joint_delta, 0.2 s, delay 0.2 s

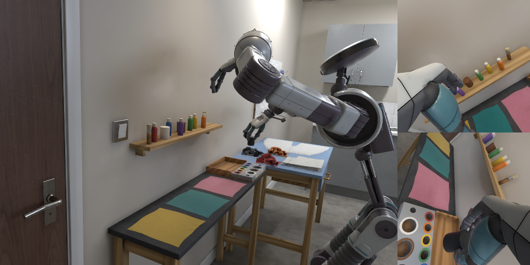R joints 99 86 -81 128 73 -45 -17, 600 -355 1049, 35 -22 -91, 54 84 1, 38, tips 22 27 153, 30 87 154, 6 84 154. L joints 137 55 -77 123 86 -96 67, 576 173 1367, 0 0 -100, -100 0 0, 119, tips 21 14 152, 30 -130 154, 6 -130 154. Torso joints 487. Base. Camera 51 1520 1437, 44 -88 -19, -89 -46 6

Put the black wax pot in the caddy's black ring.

R434551465522316542690485t501510498i500493498m500496499 L500500500500499500500500 B500500500
